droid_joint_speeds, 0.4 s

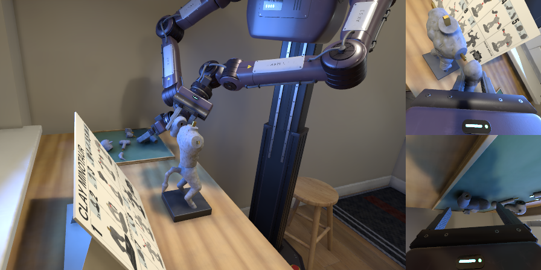R joints 26 53 -90 86 -45 -80 17, 276 -438 46, 17 -75 -64, 98 22 0, 107. L joints 44 6 -95 86 3 -78 -56, 456 -130 201, 69 -6 -73, 36 -84 40, 32. Torso joints 945. Base. Camera 1006 368 474, -76 -55 -36, -61 79 8

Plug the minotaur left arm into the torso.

[0.00, 0.00, 0.00, 0.00, 0.00, 0.00, 0.00, 0.03, 0.02, 0.03, -0.03, 0.01, 0.00, 0.03, 0.00, 1.00, 0.000, 0.000, 0.000, 0.000]
